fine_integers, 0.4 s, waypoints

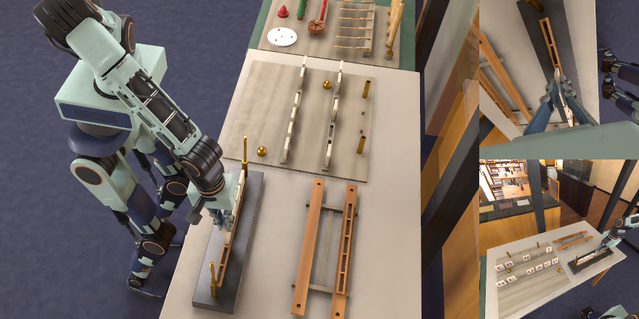R 391 -310 107, 13 9 -99, -99 -1 -13, 7. Base. Camera 565 -934 1145, -14 62 -77, 98 22 0
39076,-31006,10703,-21278,20882,-414,687,0,0,0

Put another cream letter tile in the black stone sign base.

38975,-31126,9969,-21271,20885,-420,7,-4,-4,-1
